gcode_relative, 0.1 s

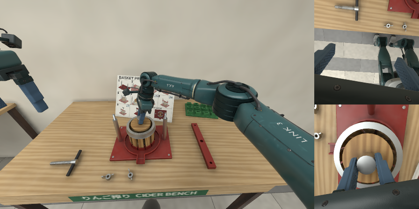R 551 63 172, -7 25 -97, 96 27 0, 31. L 363 327 391, -1 -1 -100, -15 -99 1, 110. Base. Head -2 34. Camera 118 -4 549, 83 -3 -56, -4 -100 0

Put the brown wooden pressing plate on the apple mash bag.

T1 G91 G1 X0.1 Y0.3 Z-3.0 A0.0 B0.0 C0.0 S14.7
